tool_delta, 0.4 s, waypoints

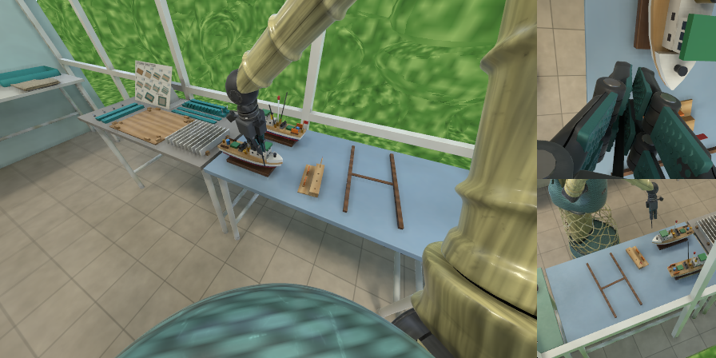R -39 384 552, 12 96 23, 63 -26 73, 5. Base. Camera 1407, 0 71 71, 100 0 0

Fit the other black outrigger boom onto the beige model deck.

R632496498484503505495 B500500500
